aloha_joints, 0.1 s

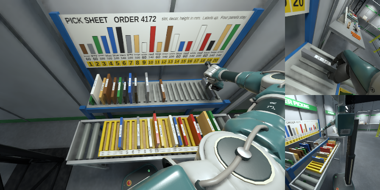R joints 71 84 -104 67 -122 60 -60, 369 -731 988, 16 -6 -99, -40 -92 -1, 14, tips 15 26 124, 15 68 126, 6 44 74, -10 40 66, -21 39 60. Torso joints 867. Base. Head -26 52. Camera 120 -41 1581, 55 -27 -79, -44 -90 0
[1.240, 1.462, -1.823, 1.172, -2.126, 1.054, -1.043, 0.15, 0.015, 0.026, 0.124, 0.015, 0.068, 0.126, 0.006, 0.044, 0.074, -0.010, 0.040, 0.066, -0.021, 0.039, 0.060, 0.867, 0.000, 0.000, 0.000, -0.455, 0.909]

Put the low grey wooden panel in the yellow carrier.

[1.218, 1.364, -1.815, 0.961, -2.050, 0.994, -1.152, 0.15, 0.015, 0.026, 0.124, 0.015, 0.067, 0.126, 0.006, 0.044, 0.074, -0.010, 0.040, 0.066, -0.021, 0.039, 0.060, 0.867, 0.000, 0.000, 0.000, -0.452, 0.907]
